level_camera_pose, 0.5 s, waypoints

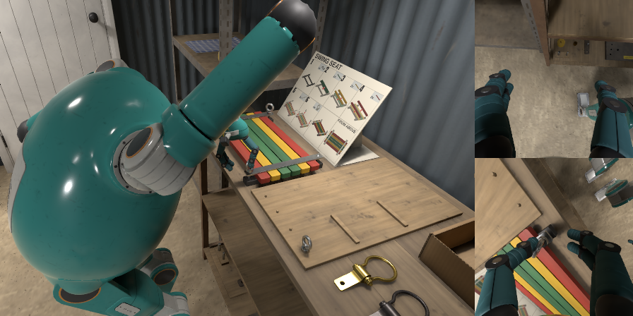R 25 543 789, 22 97 -4, -95 23 20, 45, tips 0 -33 146, 12 29 147, -12 29 147. L -278 858 1069, 47 86 19, 38 0 -92, 126, tips 0 75 145, 12 -74 147, -12 -74 147. Base. Camera 1441, 2 55 83, 100 -3 0
R506636447522597496405523520045t500500500i500500500m500500500 L430714517547586519538500408126t500500500i500500500m500500500 B500500500

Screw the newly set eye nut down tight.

R502636452522597495405522520040t500505499
